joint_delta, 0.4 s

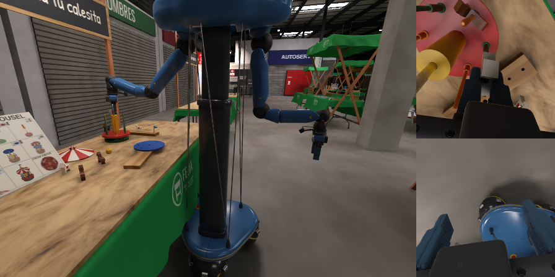R joints 96 -1 95 0 -94 4, 42 -563 771, 0 0 -100, -98 18 0, 94. L joints 86 37 72 -1 -108 42, 110 778 951, -2 2 -100, 78 62 0, 16. Torso joints 708. Base. Camera -1096 -176 1168, 94 20 -28, 21 -98 1

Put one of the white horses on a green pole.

R500500499500500500500 L500484427501590502485 B500500500
